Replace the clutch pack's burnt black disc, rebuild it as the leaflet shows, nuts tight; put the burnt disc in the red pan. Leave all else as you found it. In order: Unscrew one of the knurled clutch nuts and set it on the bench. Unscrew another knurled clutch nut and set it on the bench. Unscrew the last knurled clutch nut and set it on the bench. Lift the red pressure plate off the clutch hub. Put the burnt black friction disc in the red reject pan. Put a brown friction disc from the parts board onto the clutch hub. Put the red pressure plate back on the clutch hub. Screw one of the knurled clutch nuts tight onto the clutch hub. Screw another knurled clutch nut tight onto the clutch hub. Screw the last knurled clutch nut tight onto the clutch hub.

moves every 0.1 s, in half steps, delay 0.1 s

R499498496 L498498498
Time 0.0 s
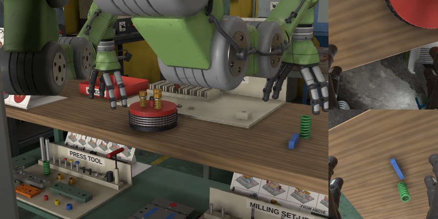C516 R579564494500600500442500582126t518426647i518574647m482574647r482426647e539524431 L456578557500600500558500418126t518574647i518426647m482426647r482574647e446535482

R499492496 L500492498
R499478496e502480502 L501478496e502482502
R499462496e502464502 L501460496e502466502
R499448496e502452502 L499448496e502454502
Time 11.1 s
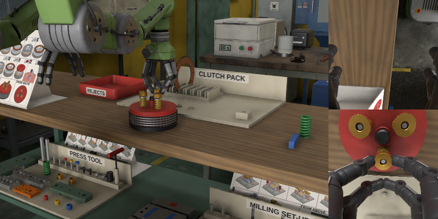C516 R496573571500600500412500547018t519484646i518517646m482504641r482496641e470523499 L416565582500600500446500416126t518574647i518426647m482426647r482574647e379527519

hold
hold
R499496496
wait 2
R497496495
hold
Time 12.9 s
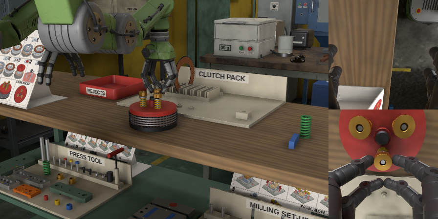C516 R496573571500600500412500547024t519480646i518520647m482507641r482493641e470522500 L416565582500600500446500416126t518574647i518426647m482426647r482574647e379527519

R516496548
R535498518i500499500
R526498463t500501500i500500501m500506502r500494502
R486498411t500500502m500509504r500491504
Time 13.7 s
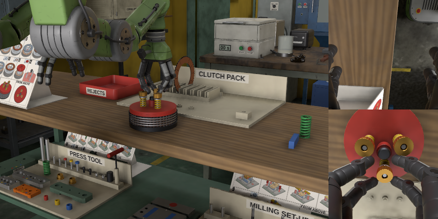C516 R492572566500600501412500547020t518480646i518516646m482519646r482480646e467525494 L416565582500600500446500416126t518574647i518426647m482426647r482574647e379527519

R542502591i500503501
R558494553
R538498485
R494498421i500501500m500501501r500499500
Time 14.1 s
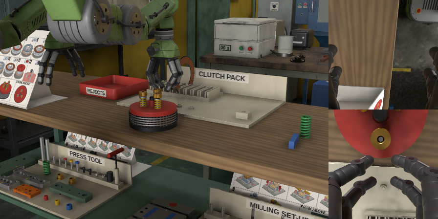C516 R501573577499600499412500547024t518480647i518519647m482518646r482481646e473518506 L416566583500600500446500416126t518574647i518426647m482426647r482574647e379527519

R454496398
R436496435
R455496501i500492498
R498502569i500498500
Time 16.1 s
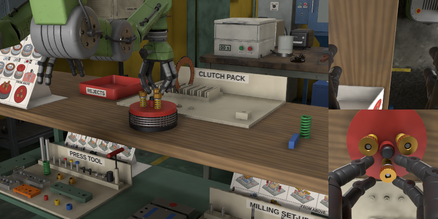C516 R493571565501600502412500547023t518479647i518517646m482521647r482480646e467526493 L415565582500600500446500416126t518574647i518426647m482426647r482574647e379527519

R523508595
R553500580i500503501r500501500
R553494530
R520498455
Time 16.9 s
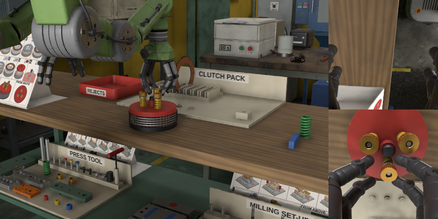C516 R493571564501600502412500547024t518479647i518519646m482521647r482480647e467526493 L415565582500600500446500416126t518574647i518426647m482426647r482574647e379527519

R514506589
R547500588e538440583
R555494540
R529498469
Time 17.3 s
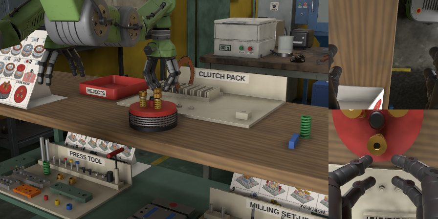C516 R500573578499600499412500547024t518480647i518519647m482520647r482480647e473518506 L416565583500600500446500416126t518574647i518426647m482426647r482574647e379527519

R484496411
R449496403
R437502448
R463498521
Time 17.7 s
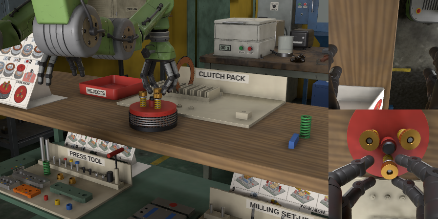C516 R494571564501600502412500547026t518478647i518520647m482521647r482480647e467526492 L415565582500600500446500416126t518574647i518426647m482426647r482574647e379527519

R506504581
R544502593
R556496553
R538498485
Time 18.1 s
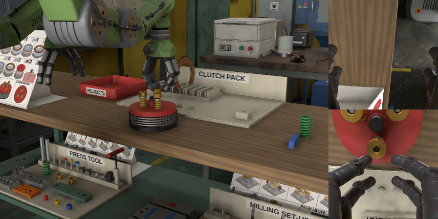C516 R499572577499600499412500547024t518479647i518519647m482520647r482480647e473518506 L416565583500600500446500416126t518574647i518426647m482426647r482574647e379527519

R492496421
R453494400
R437498438
R456498505i500493498
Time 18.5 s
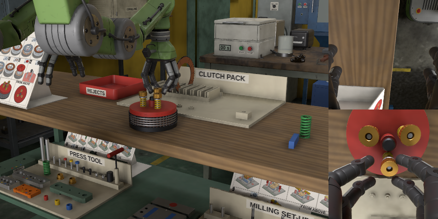C516 R494571564500600502412500547026t518480647i518521647m482521647r482480647e468526492 L415565582500600500446500416126t518574647i518426647m482426647r482574647e379527519

R499504571i500498500
R537506598i500503501
R558498563
R545496501t499506499
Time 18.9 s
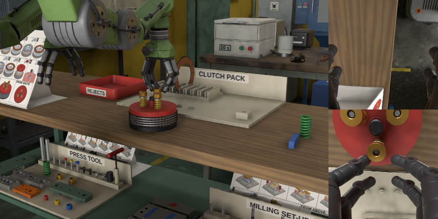C516 R499572578499600499412500547024t519479647i518519647m482520647r482480647e473519506 L416565583500600500446500416126t518574647i518426647m482426647r482574647e379527519

R503496429t500501500
R458494397
R437496428
R450500487i500491498
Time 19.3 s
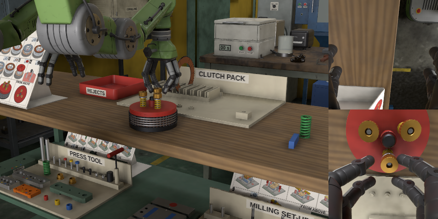C516 R494572564500600501412499547026t518480647i518522647m482521647r482480647e468527492 L416565582500600500446500416126t518574647i518426647m482426647r482574647e379527519

R491502562i500497499
R532508599e532440591
R556500573i500503501
R552496517t499507498
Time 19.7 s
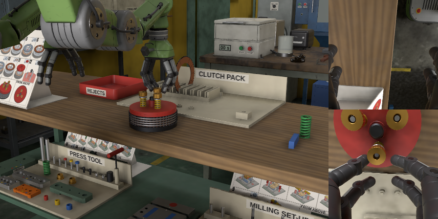C516 R498572577499600499412500547024t519479647i518519646m482520647r482480647e472518505 L416565583500600500446500416126t518574647i518426647m482426647r482574647e379527519

R512498443
R464494397
R440496418
R443500472t500499500i500491498
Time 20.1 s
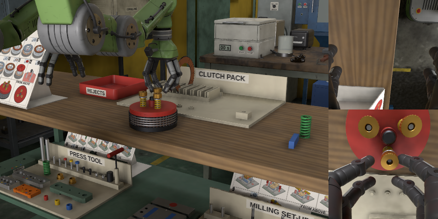C516 R495572564500600501412499547027t518481646i518523648m482521647r482480647e468526492 L416565582500600500446500416126t518574647i518426647m482426647r482574647e379527519

R481500525
R520508541i500502500
R531504535
hold
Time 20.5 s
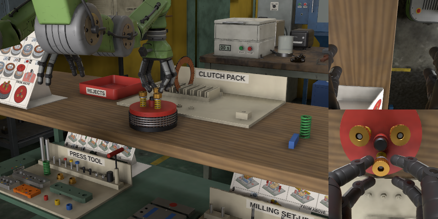C516 R496572570500600500412500547024t518479646i518519646m482520647r482480647e470523498 L416565583500600500446500416126t518574647i518426647m482426647r482574647e379527519

Rt500501500
hold
hold
R500498498
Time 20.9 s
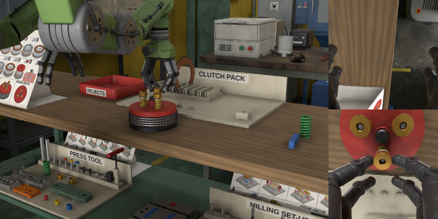C516 R496572570500600500412500547025t518479647i518520646m482520647r482480647e470523499 L416565582500600500446500416126t518574647i518426647m482426647r482574647e379527519

R502500500
R502500502
R502500500t500501500
hold
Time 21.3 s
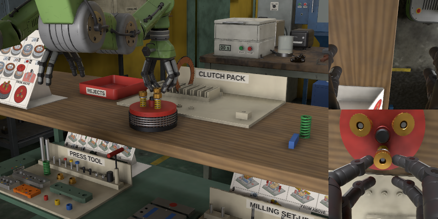C516 R496572571500600500412500547025t518480647i518520646m482520647r482480647e470523499 L416565583500600500446500416126t518574647i518426647m482426647r482574647e379527519

hold
hold
R500498529
R505498554
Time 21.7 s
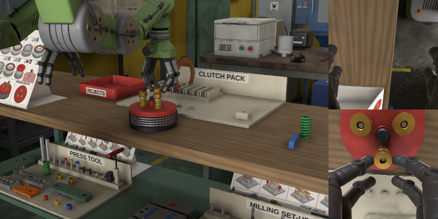C516 R497572572500600500412500547025t518479647i518520646m482520647r482480647e471522501 L416565582500600500446500416126t518574647i518426647m482426647r482574647e379527519

R523496536
R535498489
R506498432
R462498398
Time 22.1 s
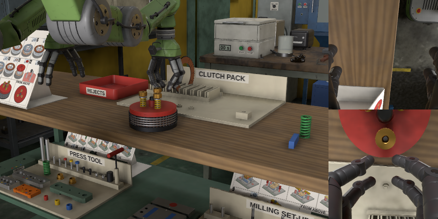C516 R500572573500600500412500547024t518480647i518520646m482520647r482480647e472521501 L416566583500600499446500416126t518574647i518426647m482426647r482574647e379527519

R439498428
R448498487i500491498
R491500562i500497500
R533504597
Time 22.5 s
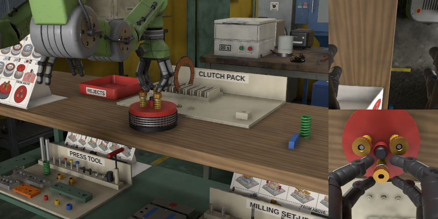C516 R492572568500600500412500547022t518480647i518518646m482521647r482479647e468525497 L416565581500600500446500416126t518574647i518426647m482426647r482574647e379527519

R557500569i500502501
R549496510t499507498
R506500434t500501500
R461494396
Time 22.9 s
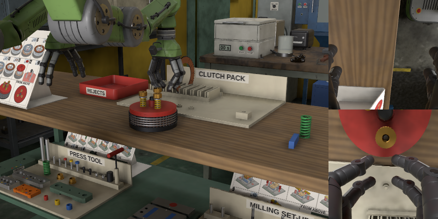C516 R501572573499600500412500547023t518480646i518520647m482520647r482480647e472522501 L416566584500600499446499416126t518574647i518426647m482426647r482574647e379527519

R438496424
R448498485i500492498
R491500562
R532506599
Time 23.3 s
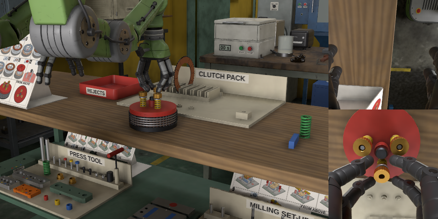C516 R492571568500600501412500547022t518480647i518518646m482521647r482479647e468525497 L416565581500600500446500416126t518574647i518426647m482426647r482574647e379527519

R557500571
R549498510t499507498i500501500
R506498434t500502499
R461494396
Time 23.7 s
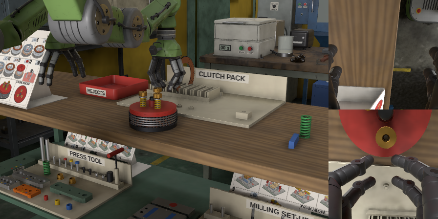C516 R501572573499600500412500547023t519480646i518519646m482520647r482480647e472522501 L416566584500600499446499416126t518574647i518426647m482426647r482574647e379527519

R438494426
R448498487i500492498
R491502563
R534508599i500503501
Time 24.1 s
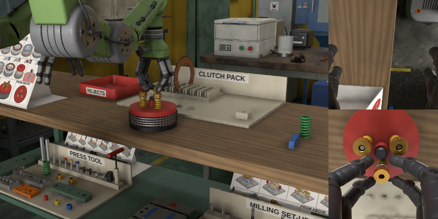C516 R492571566500600501412500547021t519480646i518517645m482521647r482478647e467527493 L415565581500600500446500416126t518574647i518426647m482426647r482574647e379527519

R559500570i500502501
R547498510t499506499
R506498434
R461494396
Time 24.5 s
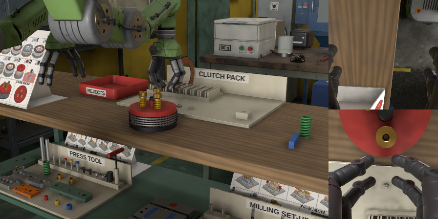C516 R501572573499600500412500547023t518480646i518520647m482520647r482480647e472523501 L416566584500600499446499416126t518574647i518426647m482426647r482574647e379527519

R438496424
R448498483t500499500i500492498
R490502531
R524508542i500503501
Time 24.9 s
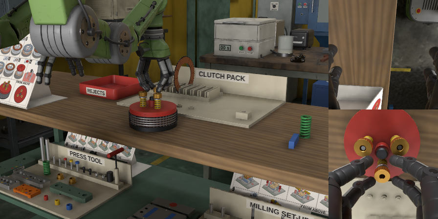C516 R492571566500600501412500547022t518479647i518517646m482521647r482479647e468527495 L416565582500600500446500416126t518574647i518426647m482426647r482574647e379527519

R530504531i500503501
R512498511
Rt500501500
hold
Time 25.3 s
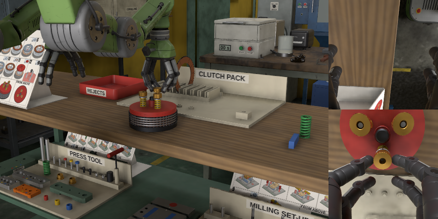C516 R496571570500600500412500547025t518479647i518520647m482520647r482480647e470525499 L416565583500600500446500416126t518574647i518426647m482426647r482574647e379527519

hold
hold
R502502502t500505500i500495500m500495500r500505500
R502504502
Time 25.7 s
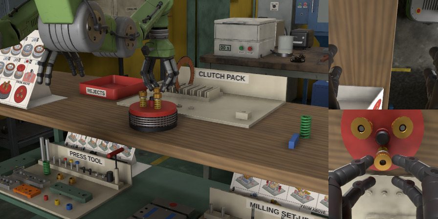C516 R496571570500600500412500547024t518480647i518520647m482520647r482481647e470525499 L416565582500600500446500416126t518574647i518426647m482426647r482574647e379527519

Rt500500499i500499500m500495500r500505500
Rt500499499i500500499m500495500r500505500
Rt500506498i500493497m500496498r500504498
Rt500511497i500487496m500491496r500509496
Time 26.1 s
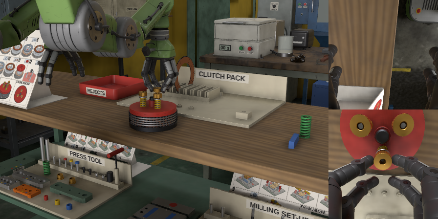C516 R496572570500600500412500547023t518480646i518519647m482514646r482487647e470525499 L416565582500600500446500416126t518574647i518426647m482426647r482574647e379527519

R500498498t500515495i500481493m500486493r500514493
R500494498m500488495
Rm500493497
R498494498
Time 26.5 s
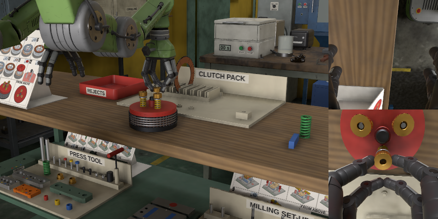C516 R496571570500600500412500547020t518482646i518518646m482506643r482494643e470525499 L416565582500600500446500416126t518574647i518426647m482426647r482574647e379527519

R498494498
R498494498
R498492498
R501488496500498500500
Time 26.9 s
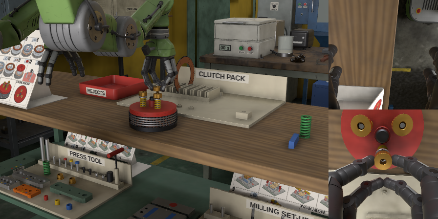C516 R496570570500600500412500547020t518482646i518518646m482506643r482494643e470524499 L416565582500600500446500416126t518574647i518426647m482426647r482574647e379527519

R514478491500492500500
R530470484500484500500
R560476470500468500500
R586490459500452500500
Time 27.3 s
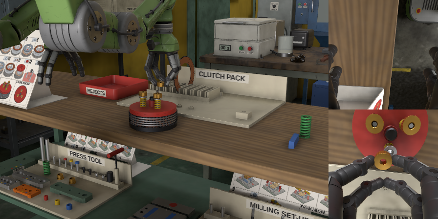C516 R502566567500600500407500536020t518482646i518518646m482506643r482494643e473521498 L416565583500600500446500416126t518574647i518426647m482426647r482574647e379527519

R600502451500444500500
R598514453500444500500
R580544461500456500500
R557574473500468498500
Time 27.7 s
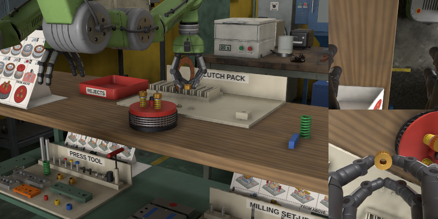C516 R522570558499600500400499500020t518482646i518518646m482506643r482494643e481520494 L416565582500600500446500416126t518574647i518426647m482426647r482574647e379527519

R528596483500482498500
R508602493
R496586497
R496564499
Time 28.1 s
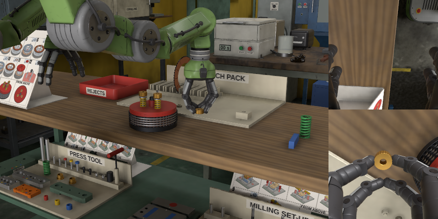C516 R526589557499600499400499491020t518482646i518518646m482506643r482494643e483528493 L416565582500600500446500416126t518574647i518426647m482426647r482574647e379527519

R496544499
R498532498
R498514498
R498506498
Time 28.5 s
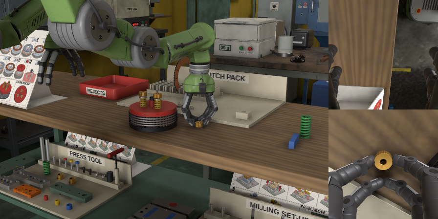C516 R526596557500600500400500492020t518483646i518518646m482506643r482494643e483530493 L416565582500600500446500416126t518574647i518426647m482426647r482574647e379527519

hold
hold
R500500498
hold
hold
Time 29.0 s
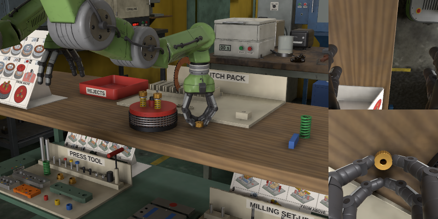C516 R526596557500600500400500492020t518483646i518518646m482506643r482494643e483530493 L416565582500600500446500416126t518574647i518426647m482426647r482574647e379527519

R498500498
hold
R498498498
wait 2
Rr500506497
Rt500510497i500485495m500496498r500504498
Rt500504499i500494498m500499499r500501499
Rt500499500i500501500m500501500r500499500
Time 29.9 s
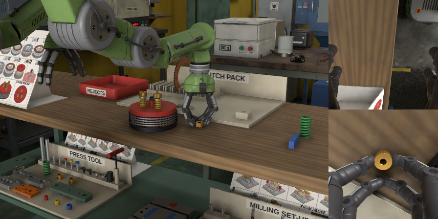C516 R526596557500600500400500492020t518482647i518519647m482506643r482494643e483530493 L416565582500600500446500416126t518574647i518426647m482426647r482574647e379527519

Ri500501500m500502500r500498500
Rt500498500i500501500m500503500r500497500
Rt500498500i500502500m500503500r500497500
Rt500495500i500505500m500507501r500493501
Rt500488500i500512500m500516503r500484503
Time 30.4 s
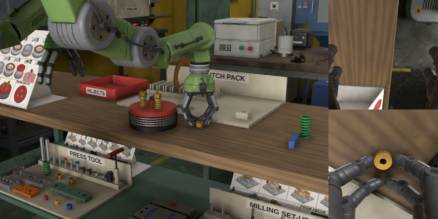C516 R526596557500600500400500492025t518480647i518521647m482510643r482490643e483530493 L416565582500600500446500416126t518574647i518426647m482426647r482574647e379527519

Rt500484499i500514500m500519503r500481503
Rt500486499i500513500m500516503r500484503
Rt500497499i500510499
Rt500503501m500505501r500495501
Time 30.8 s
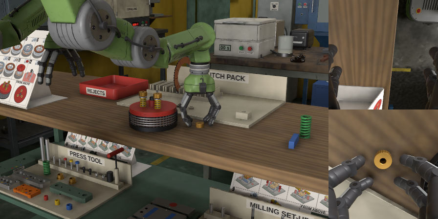C516 R526596557500600500400500492055t518463646i518534647m482528646r482472646e483530493 L416565582500600500446500416126t518574647i518426647m482426647r482574647e379527519

Rt500505501i500501500
Ri500495501r500497500
Ri500494501r500497500
Ri500495500
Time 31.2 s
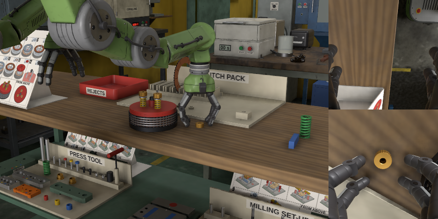C516 R526596557500600500400500492051t518468647i518536647m482531647r482469647e483530493 L416565582500600500446500416126t518574647i518426647m482426647r482574647e379527519

R498496498i500497500r500498500
R498480498r500499500
R496456497r500501500
R496422497r500501500
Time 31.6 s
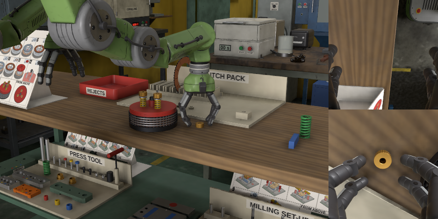C516 R526593557500600500400500492047t518468647i518532647m482531647r482468646e482529492 L416565582500600500446500416126t518574647i518426647m482426647r482574647e379527519

R495400497
R484392501500494500500
R465400503500486500500
R433428506498476502500
